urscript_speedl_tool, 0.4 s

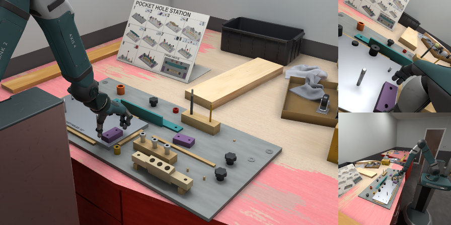R -176 716 1125, -13 98 13, 76 1 65, 74, tips 15 2 124, 24 91 126, 7 91 125. Base. Camera 779, 1 50 87, 100 -1 0

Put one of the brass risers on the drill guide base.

speedl(in_tool([-0.024, -0.013, -0.026, 0.00, -0.08, -0.07]), a=5)
rq_move(91)
set_thumb([0.000, 0.024, 0.000])
set_index([0.000, -0.021, 0.000])
set_middle([0.000, -0.023, 0.000])
set_base([0.000, 0.000, 0.000])
